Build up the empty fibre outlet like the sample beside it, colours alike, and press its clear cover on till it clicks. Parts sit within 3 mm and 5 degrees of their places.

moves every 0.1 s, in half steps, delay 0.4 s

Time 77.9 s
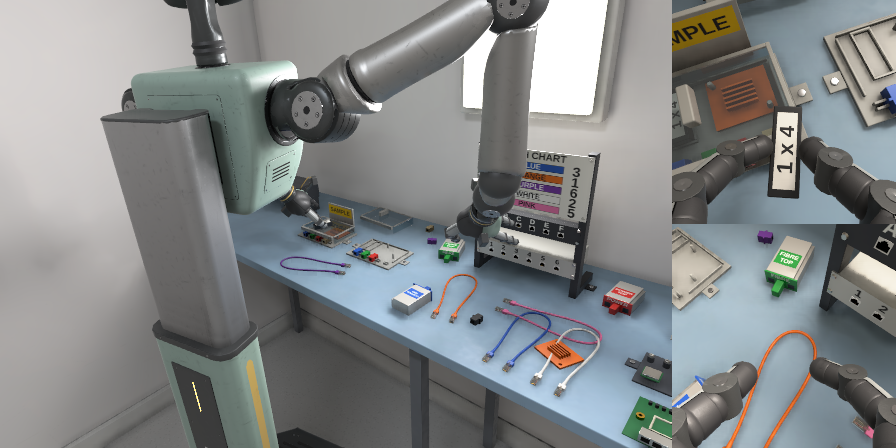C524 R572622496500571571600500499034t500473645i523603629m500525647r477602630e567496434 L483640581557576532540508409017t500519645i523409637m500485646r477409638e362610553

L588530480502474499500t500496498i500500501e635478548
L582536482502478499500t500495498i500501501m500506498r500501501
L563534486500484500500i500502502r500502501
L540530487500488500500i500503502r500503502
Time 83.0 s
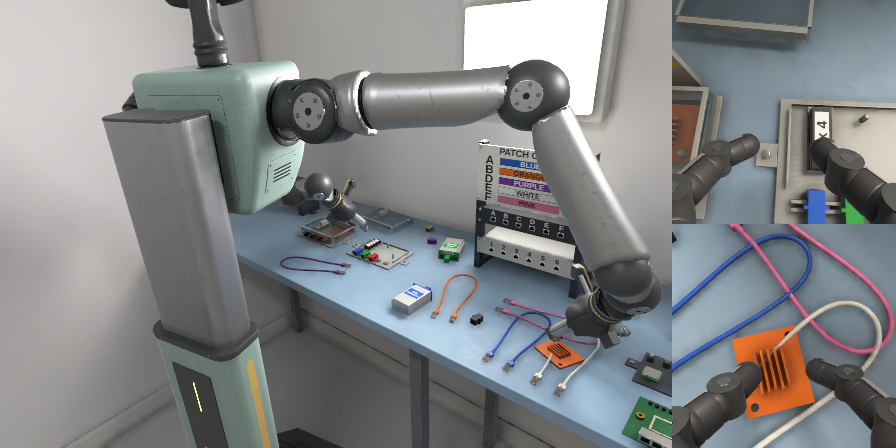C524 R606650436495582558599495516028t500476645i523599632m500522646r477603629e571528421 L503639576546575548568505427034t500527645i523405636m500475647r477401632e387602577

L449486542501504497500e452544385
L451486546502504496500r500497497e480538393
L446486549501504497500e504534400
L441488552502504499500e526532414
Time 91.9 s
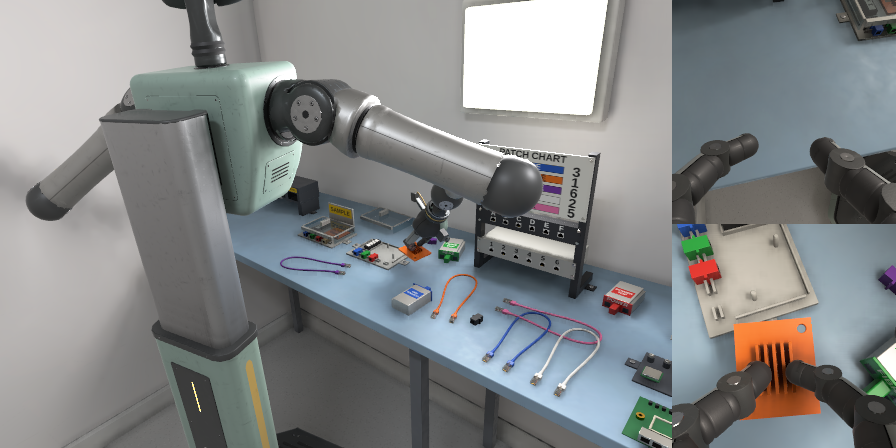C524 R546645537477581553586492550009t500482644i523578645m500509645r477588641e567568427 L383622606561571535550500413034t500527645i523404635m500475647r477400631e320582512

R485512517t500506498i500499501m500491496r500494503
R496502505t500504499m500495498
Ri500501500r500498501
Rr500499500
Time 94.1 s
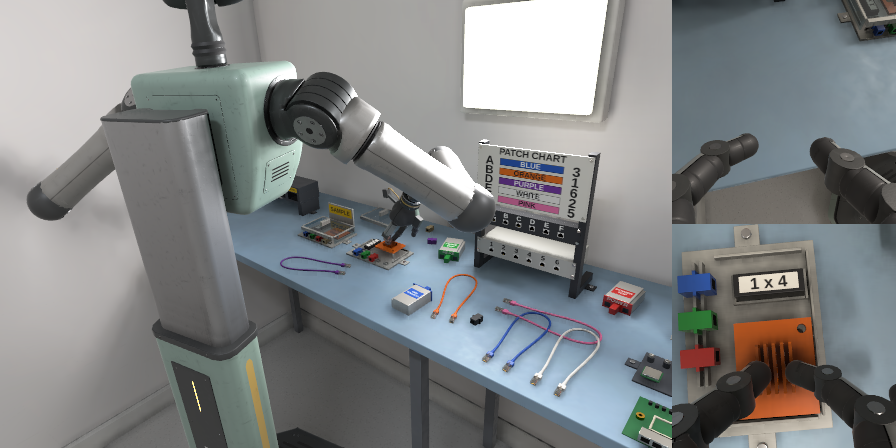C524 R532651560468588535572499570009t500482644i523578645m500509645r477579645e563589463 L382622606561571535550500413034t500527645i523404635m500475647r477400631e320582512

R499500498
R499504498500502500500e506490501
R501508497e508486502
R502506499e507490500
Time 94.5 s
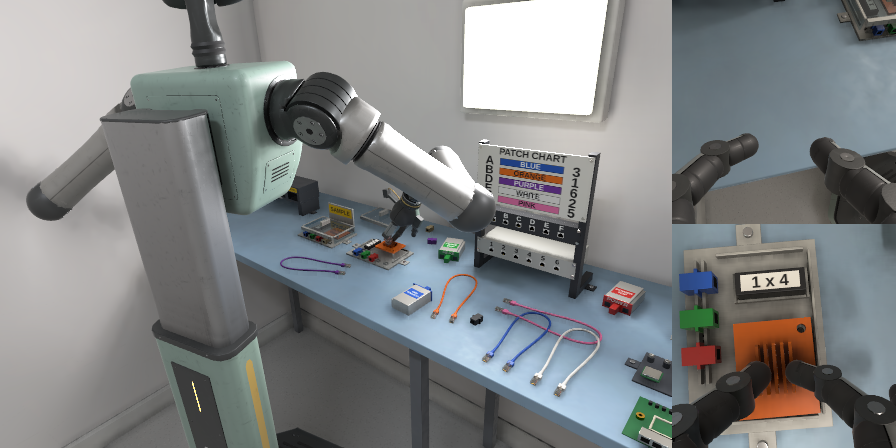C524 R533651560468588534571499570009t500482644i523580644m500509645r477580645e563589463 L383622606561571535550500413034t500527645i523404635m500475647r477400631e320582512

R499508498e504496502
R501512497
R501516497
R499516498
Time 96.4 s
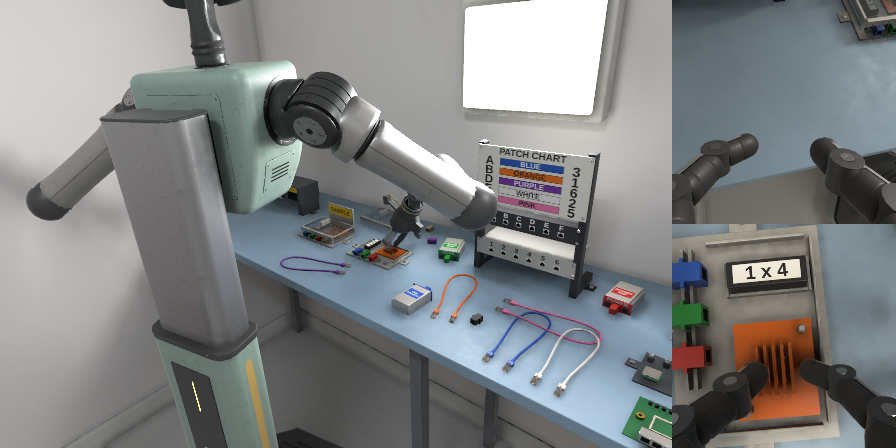C524 R532656560468588534572499569024t500479644i523597634m500520647r477597634e564588463 L382622606561571535550500413034t500527645i523404635m500475647r477400631e320582512

R512456528499502496500e515478536
R529456553498504494500e524456563
R550462573494504492500t500499500i500503498m500503500e523446586
R568474584492506488500e514446597
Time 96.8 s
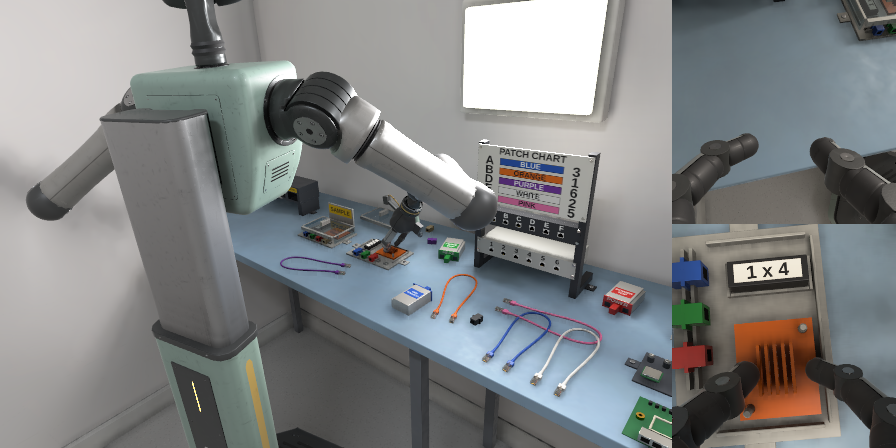C524 R533655560469589534572499570031t500474645i523599633m500522647r477603629e564587464 L382622606561571535550500413034t500527645i523404635m500475647r477400631e320582512

R579488587492508488500i500504496e499456600
R583496581492508488500
R578504570492506488500
R570512559495506489500
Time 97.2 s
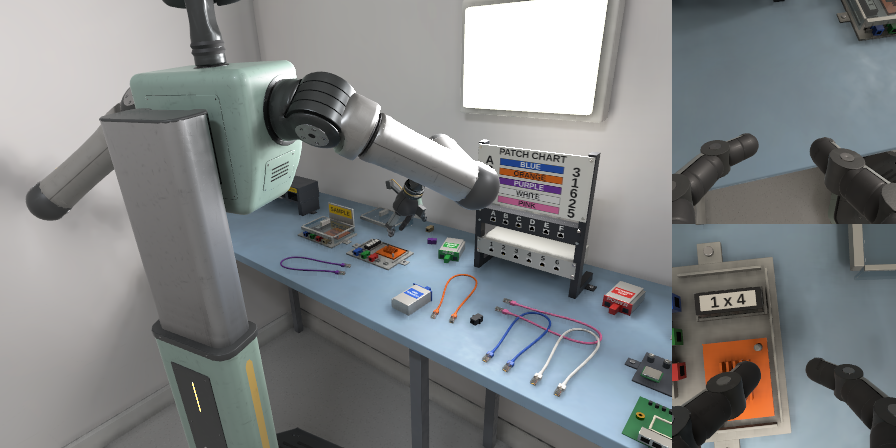C524 R541647573474591532574497568031t500475645i523599632m500523647r477603629e569577481 L382622606561571535550500413034t500527645i523404635m500475647r477400631e320582512

R556518542496506491500
R540520526497504492500
R531516517i500507495
R523516513r500505496
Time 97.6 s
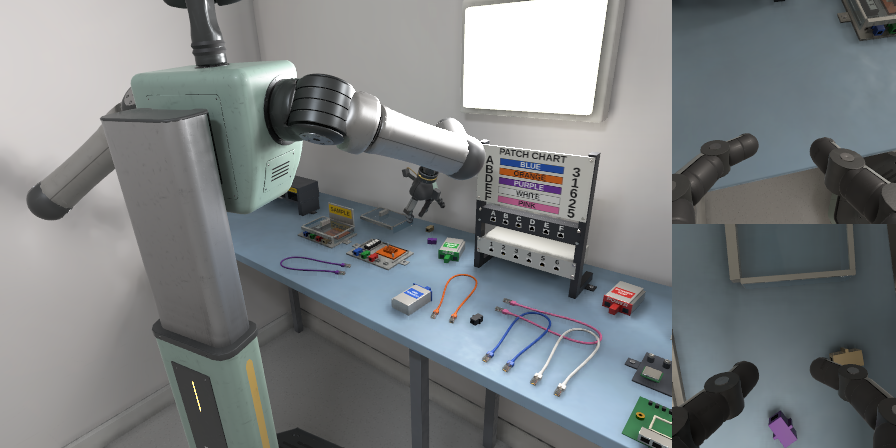C524 R559647591483595527577495564034t500474645i523602629m500525647r477603629e564570501 L382622606561571535550500413034t500527645i523404635m500475647r477400631e320582512

R522516511
R520514511i500513490r500508494
Ri500516488r500510492
R508510502496506505500t500505500m500496500r500513489
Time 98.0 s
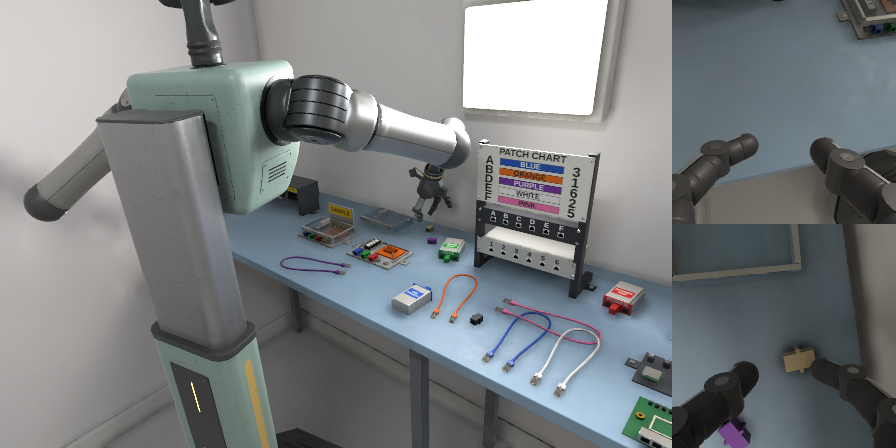C524 R564649595489596527577491563034t500474645i523590638m500525647r477594636e562569505 L381622605562570535550500413034t500527645i523404635m500475647r477400631e320582512

R498510489498516508500t500503499i500517488m500497499r500513490
R490504478504530509500t500507498i500513491m500491498r500508494
R485492471508546509500t500511496i500504497m500484495r500498501
R484486472515558507500t500513496i500499501m500481494r500494505
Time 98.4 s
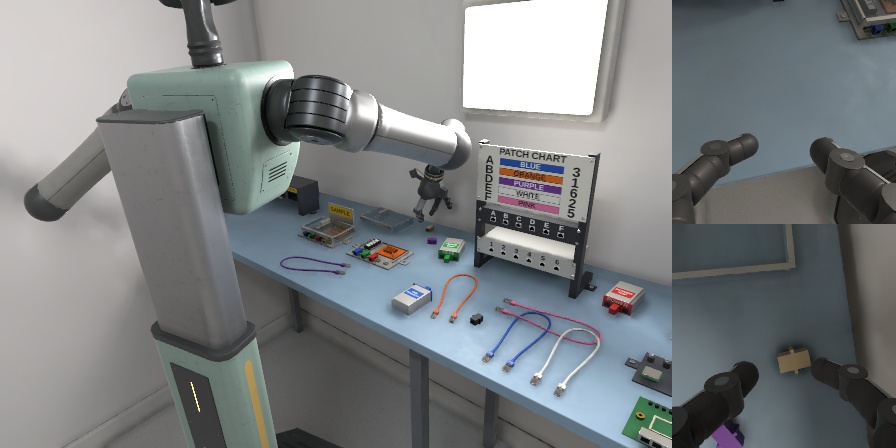C524 R565649595490595528578490562034t500474645i523586641m500525647r477590639e563570504 L382622606562570535550500413034t500527645i523404635m500475647r477400631e320582512

R489486484521566505500t500512496m500485494r500494505
R498490497523570501500t500495503i500509492m500509504r500506495
R506496508523570499500i500510492e475556467
R511502516522570497500t500491503i500509492e451576478
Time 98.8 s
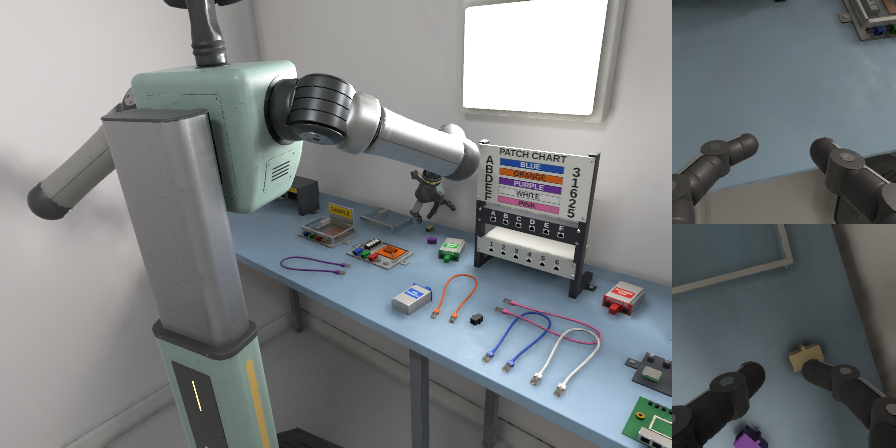C524 R562650592494594535591491540014t500482643i523596635m500513644r477597633e566576491 L383622607561571535550500413034t500527645i523404635m500475647r477400631e320582512

R516508520522570492500i500506494e437578490
R520510518518564490500e441562499
R516514516514556488500e456540511
R512512514511546488500m500501500e474520518
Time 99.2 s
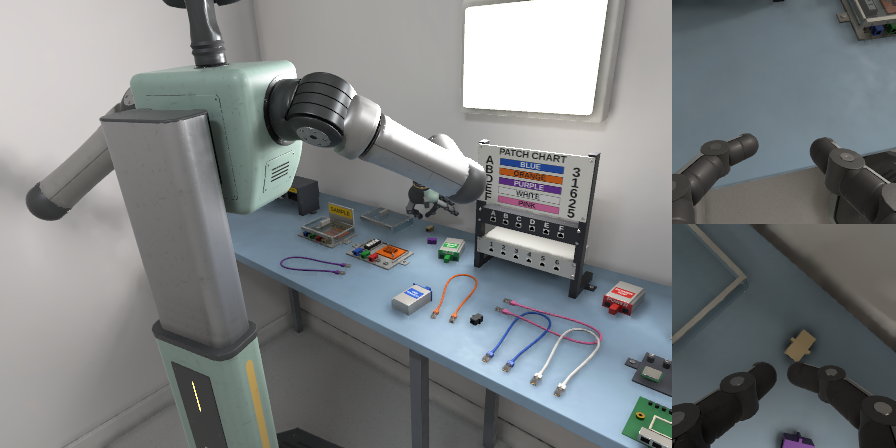C524 R562648592513587547599489493012t500484644i523597634m500513645r477599632e563584483 L382622606561571535550500413034t500527645i523404635m500475647r477400631e320582512

R507510507509534492500i500504496e485508517
R505506504505520494500e493500515
R503502501
hold
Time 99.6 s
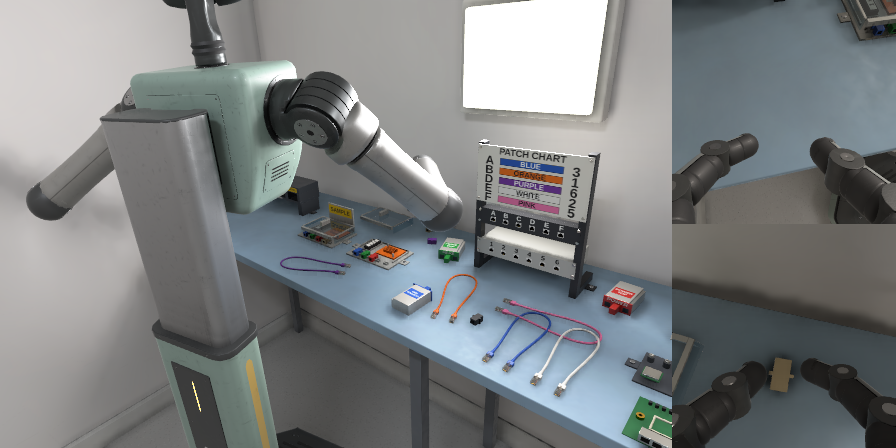C524 R567650597541580545584487447022t500479645i523599632m500519647r477602629e551597483 L382622606561571535550500413034t500527645i523404635m500475647r477400631e320582512

Ri500504496
hold
R501506497
R499518498i500504496e491508501
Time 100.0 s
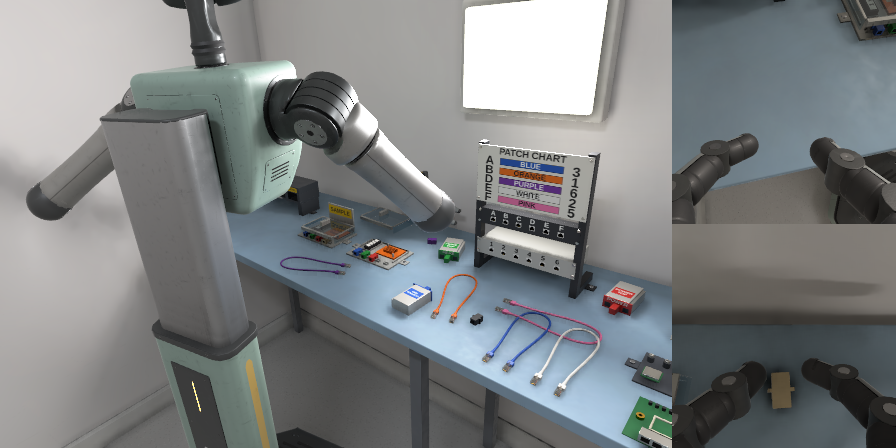C524 R568652598552576540572486432023t500479645i523599632m500519647r477602629e549598486 L382622606561571535550500413034t500527645i523404635m500475647r477400631e320582512

R499526498500502500500e484512501
R498532497e484512501
R501530497i500504496e487510502
R501524497e488508501
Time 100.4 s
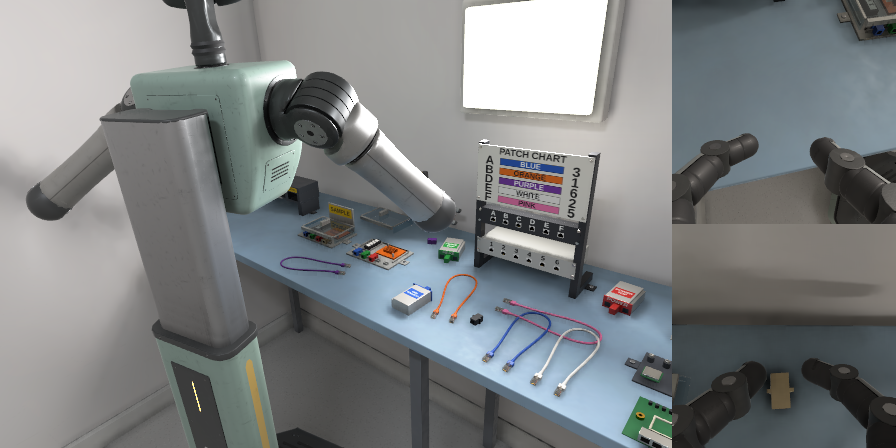C524 R568653598552576540572486433023t500479645i523599633m500519647r477602629e549599486 L382622606561571535550500413034t500527645i523404635m500475647r477400631e320582512

R501514497
R501506497i500504496
hold
Rt500499501
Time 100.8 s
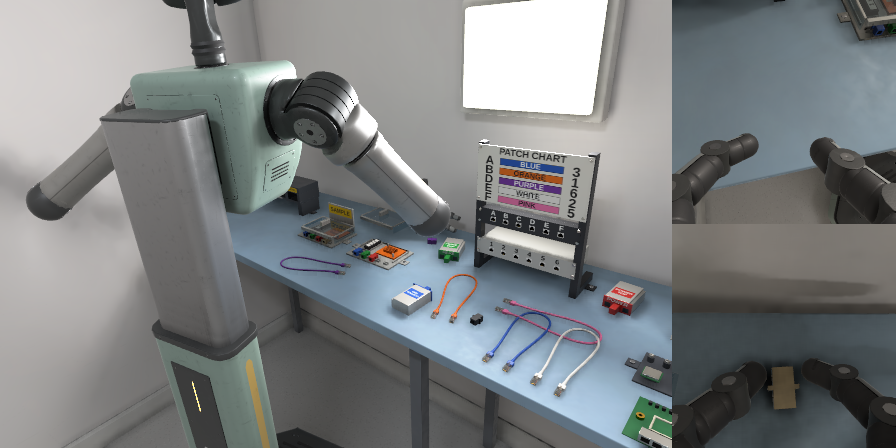C524 R568659598552576539572486432023t500479645i523598633m500519647r477602629e545601486 L382622606561571535550500413034t500527645i523404635m500475647r477400631e320582512

Rt500502501m500496500
Rt500504501m500495500
Rm500495500
Rt500505500m500495500
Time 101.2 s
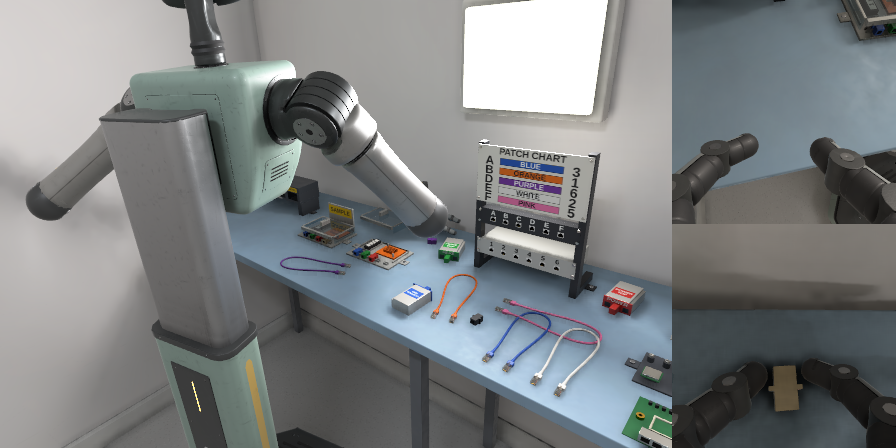C524 R568660598552576540572486432022t500480644i523598633m500519647r477602629e545601486 L382622606561571535550500413034t500527645i523404635m500475647r477400631e320582512

Rt500505500m500495500
Rt500503500m500494500
Rt500503499i500504497m500495498r500499501
Rt500503498i500501499m500493497r500496504
Rt500506498i500499501m500492497r500495505
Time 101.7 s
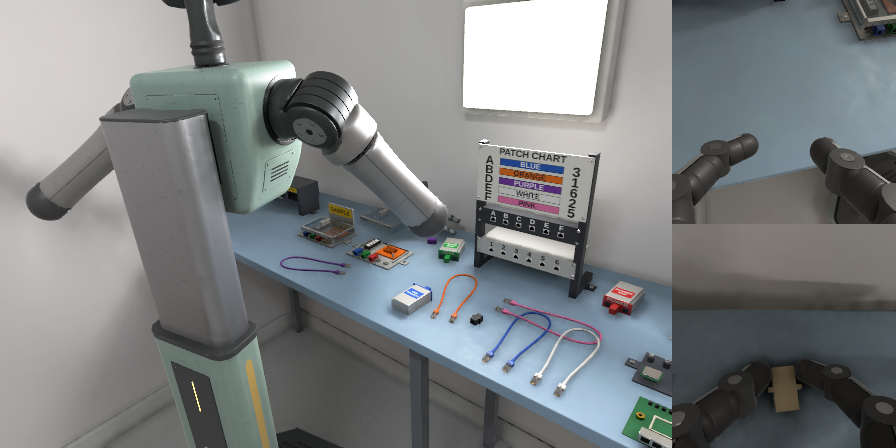C524 R568660598552576540572486432013t500483645i523598633m500514647r477602629e545601486 L382622606561571535550500413034t500527645i523404635m500475647r477400631e320582512

Ri500497503r500494505
Ri500496503
hold
Ri500497502m500492497r500496503
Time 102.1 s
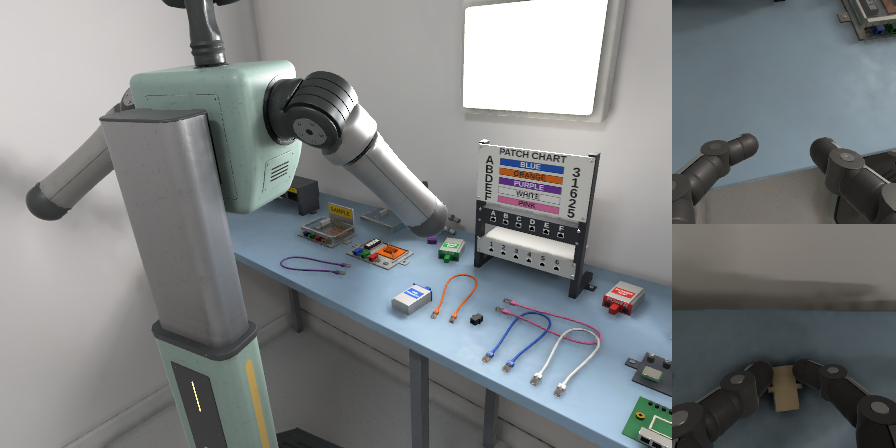C524 R568660598552576540572486432011t500484645i523599632m500513647r477601631e545601486 L382622606561571535550500413034t500527645i523404635m500475647r477400631e320582512

R501490494i500496502r500495503
R497466492e494508492
R482450481i500496502m500493497e492512481
R457448462500502500500i500498501r500499501e501508470
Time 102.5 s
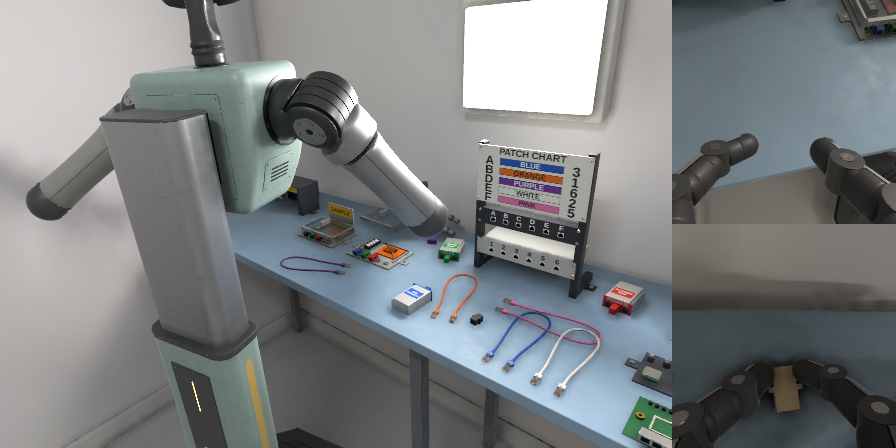C524 R568660598552576540572486432011t500485645i523595636m500513647r477595635e545601486 L382622606561571535550500413034t500527645i523404635m500475647r477400631e320582512

R442468448500504500500i500500501e512502465
R440506444t500505499e515498468
R451532454500502500500e509498477
R471538472500502500500e502500492
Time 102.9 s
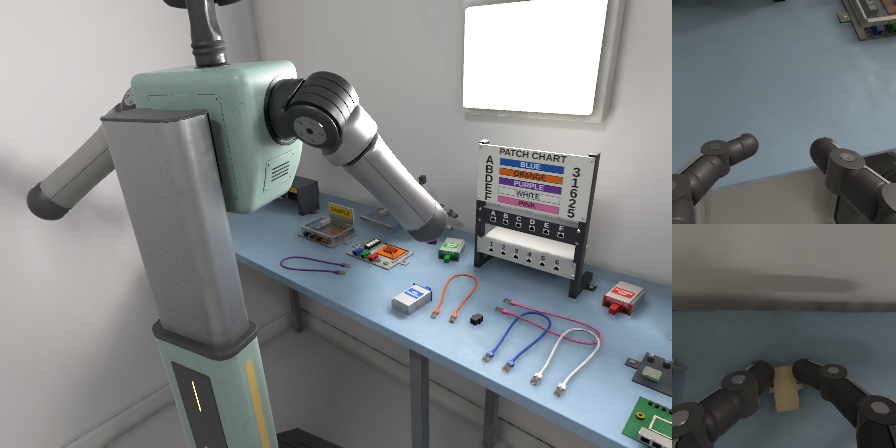C524 R563652594552576539572486432011t500485645i523590638m500513647r477591638e545603482 L382622606561571535550500413034t500527645i523404635m500475647r477400631e320582512

R488534486i500502499r500500499
R497524495
R499512498
R499510498i500503498
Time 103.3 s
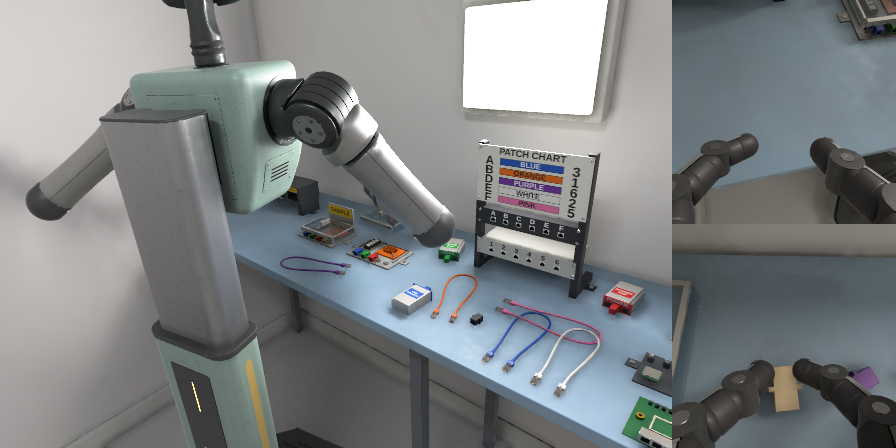C524 R553656585553576538570486430011t500485646i523591638m500513647r477590639e547603476 L382622606561571535550500413034t500527645i523404635m500475647r477400631e320582512

R501508497
hold
hold
hold
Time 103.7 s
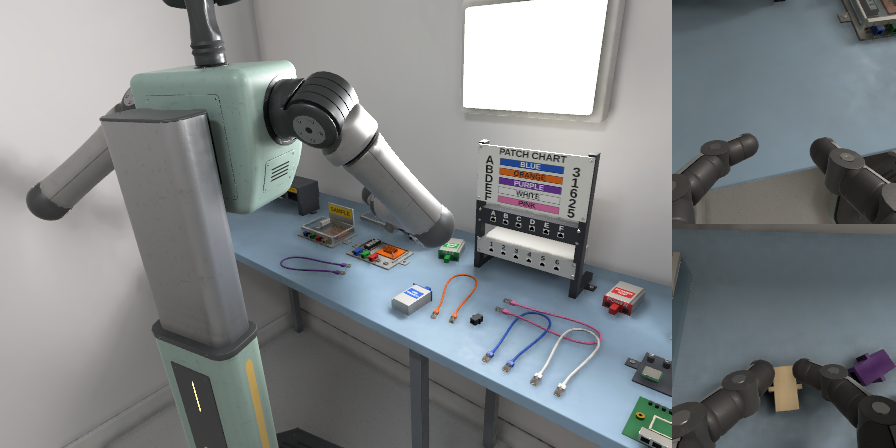C524 R552660584553576538570486430011t500485646i523594637m500513647r477590638e547603477 L382622606561571535550500413034t500527645i523404635m500475647r477400631e320582512

Rt500502499m500496499
R502502496t500499500i500501500m500499500
Rm500501500
Rt500499500
R501502497t500498500i500500501m500501499
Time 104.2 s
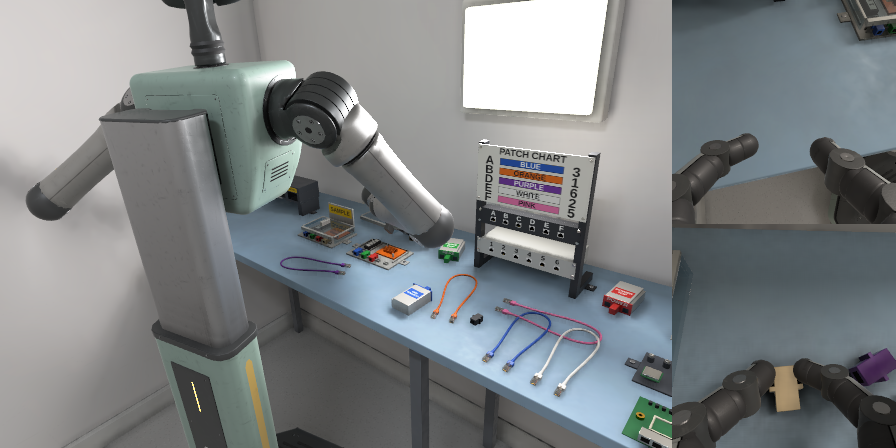C524 R552660584553576538570486430011t500485645i523595636m500514647r477590638e546603477 L382622606561571535550500413034t500527645i523404635m500475647r477400631e320582512

Ri500498502
Rt500493500i500500501m500504499r500501500
Rt500491500i500504497m500506499r500506496
Rt500491500m500504500r500509494
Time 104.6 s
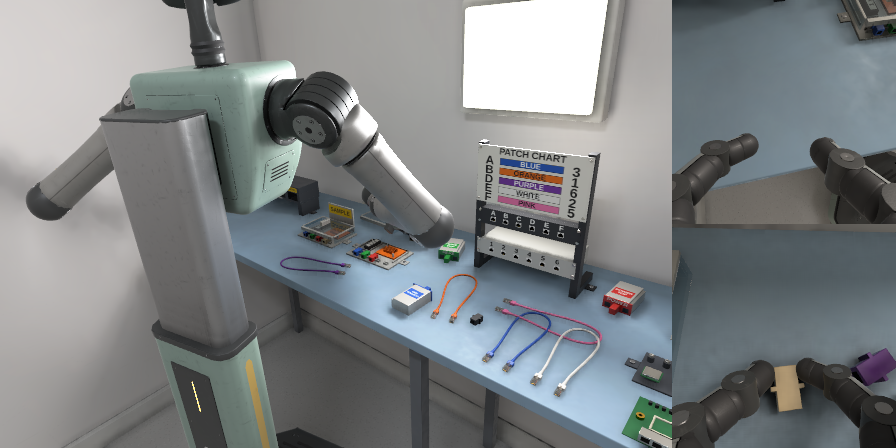C524 R552660584553576538570486430013t500485645i523595635m500516647r477590638e546603477 L382622606561571535550500413034t500527645i523404635m500475647r477400631e320582512

Rt500492500m500501500r500508494
R501490497500498500500t500493501i500504496r500507495
R502474496500494500500i500504496
R502462496498480501500t500500501r500503498
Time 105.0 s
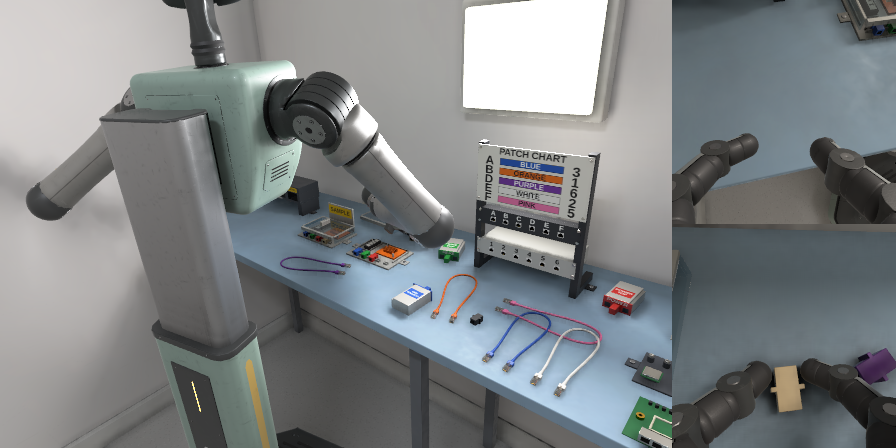C524 R552660584553576538570486430021t500481644i523596635m500520646r477593636e546603477 L382622606561571535550500413034t500527645i523404635m500475647r477400631e320582512

R501462494497464502500t500503500
R503468493498450504500t500498500m500505500e464532440
R504476492498440504500i500504497r500501499e453534450
R506484491497434502500t500497500e459526472
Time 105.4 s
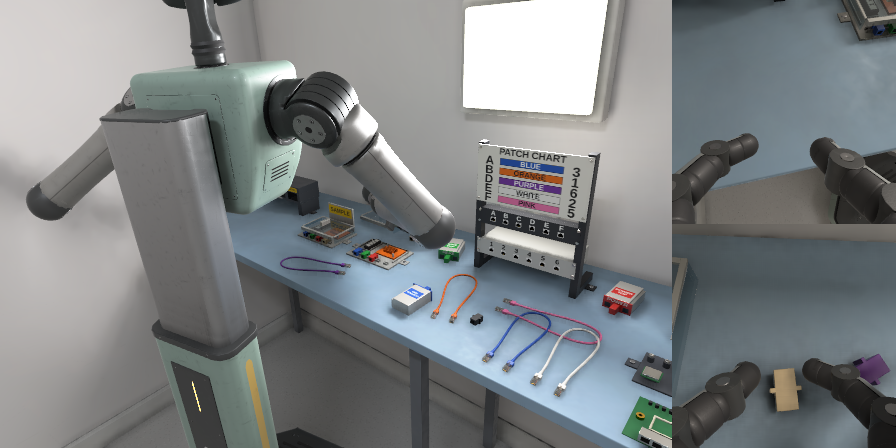C524 R552656584550576541575486436027t500475645i523597634m500520646r477602630e546604473 L382622607561571535550500413034t500527645i523404635m500475647r477400631e320582512

R507490493496432501500e483510500
R505494494494432502500i500504496e515490519
R504496495494430502500e540474530
R504496495494430502500i500504497
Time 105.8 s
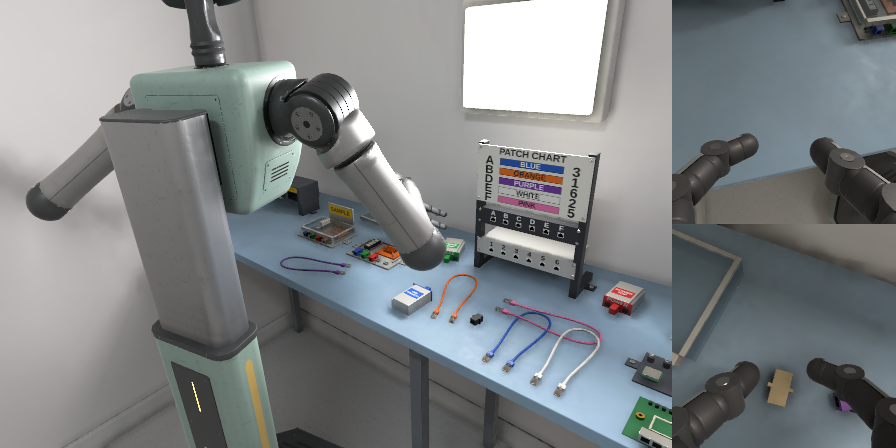C524 R552650584526578556596487474033t500474645i523598633m500524646r477601630e538611463 L382622606561571535550500413034t500527645i523404635m500475647r477400631e320582512

R504498495493432500500
R502498496493436500500e556450549
R501502497494444499500i500501499e558442545
R499498498500500500500
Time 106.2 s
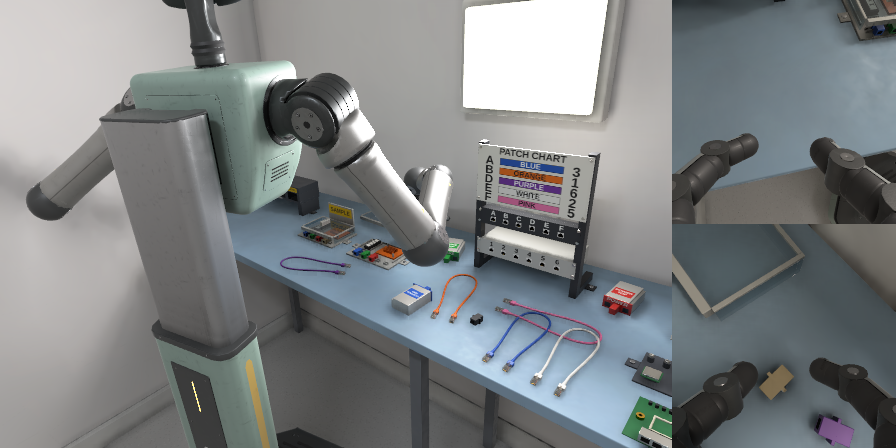C524 R552650583499580560597487519034t500473645i523599632m500525646r477601630e541608466 L382622606561571535550500413034t500527645i523404635m500475647r477400631e320582512

R496500498
hold
hold
hold
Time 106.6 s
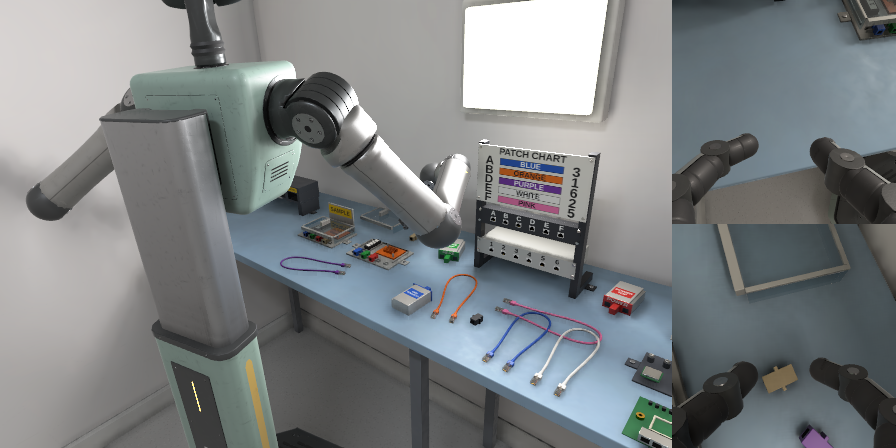C524 R551650583482582554587488548034t500473645i523603629m500525646r477601630e549602473 L382622606561571535550500413034t500527645i523404635m500475647r477400631e320582512

R502502499493492497500
R502508499487482495500e524470539
R503510501483478492500e533458545
R503512498482478491500e533456548
R504518495483480492500e525460543
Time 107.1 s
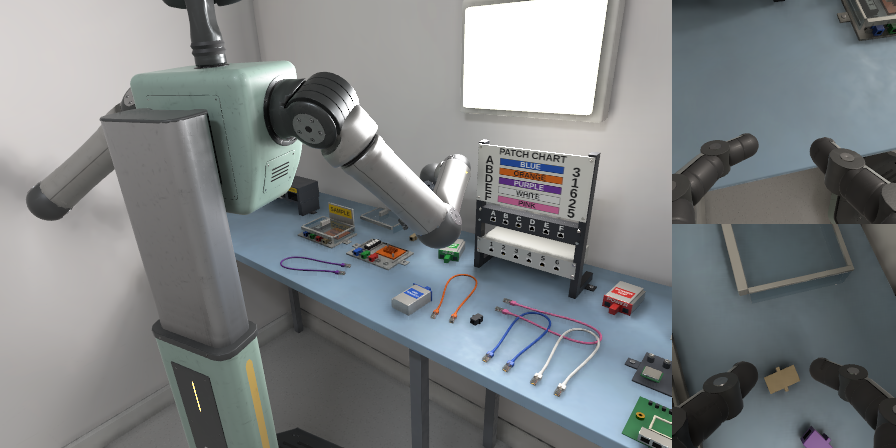C524 R551650583481582553586488549034t500473645i523602629m500525646r477601630e550601475 L382622606561571535550500413034t500527645i523404635m500475647r477400631e320582512

R502524496485482493500e519466538
R502532499491488494500e511476526
R502534499495494496500e502492513
R501520497
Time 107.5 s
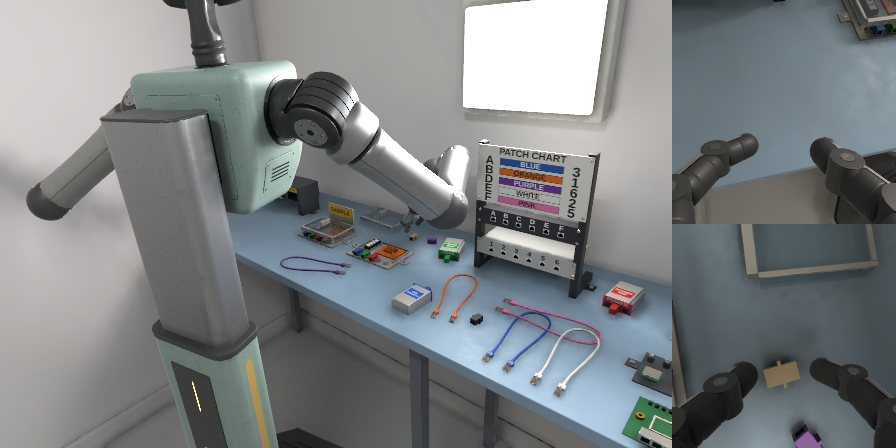C524 R552653583479590539577491563034t500473645i523602629m500525646r477601630e557592484 L383622606561571535550500413034t500527645i523404635m500475647r477400631e320582512

hold
hold
Rt500501500m500499500
Rt500505500m500495500
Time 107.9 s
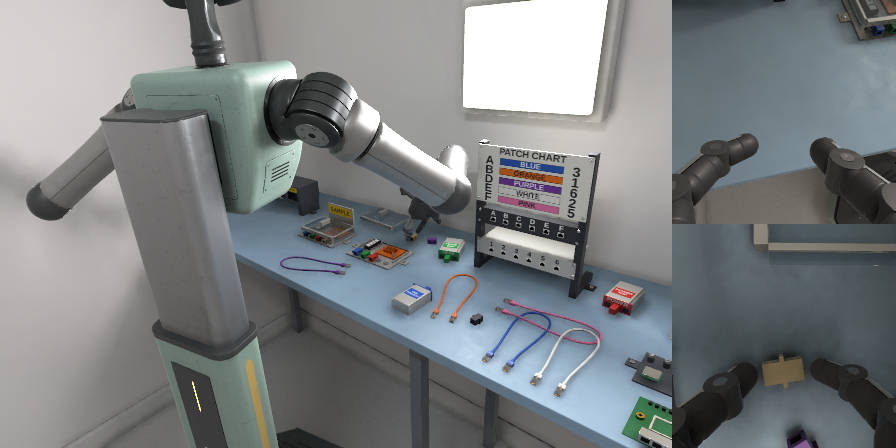C524 R552660583479593532571492570034t500473645i523602629m500525646r477601630e558589488 L382622606561571535550500413034t500527645i523404635m500475647r477400631e320582512

hold
Rm500495500
Rt500505500m500495500
Rt500501499m500497499r500501499
Rt500503499i500496504m500495498r500499501
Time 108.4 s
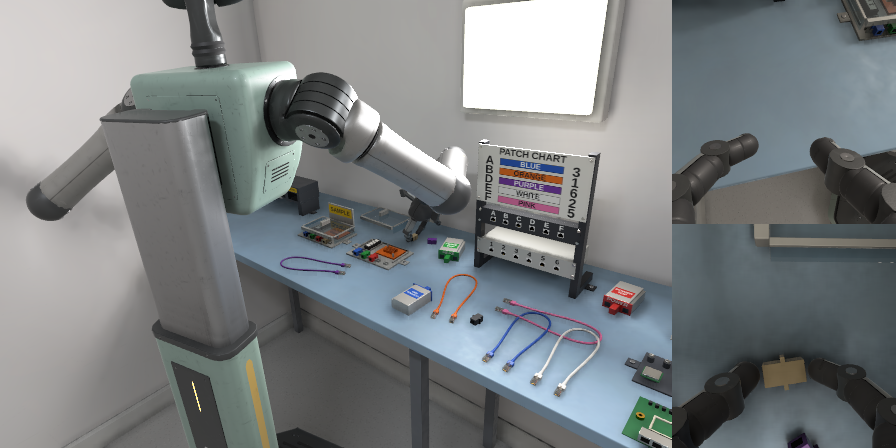C524 R552660582479593531571493570028t500476645i523602629m500522646r477601630e558589488 L382622606561571535550500413034t500527645i523404635m500475647r477400631e320582512

Ri500494505r500497503
Rt500504499i500494505m500495498r500496503
Ri500495504m500495499r500496503
Ri500495504r500497503
R501496497r500495504
R499478496r500496503e511488495
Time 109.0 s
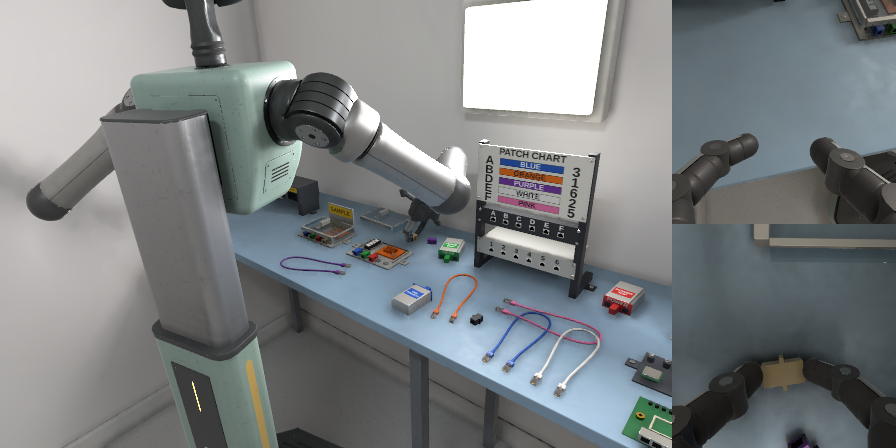C524 R552660582479593531571493570025t500477645i523598633m500520646r477599632e558589488 L382622606561571535550500413034t500527645i523404635m500475647r477400631e320582512

R493456490r500499500e524474489
R480444470502502499500i500501499e535466469
R461444447e544460448
R442458423501502502500e548454433
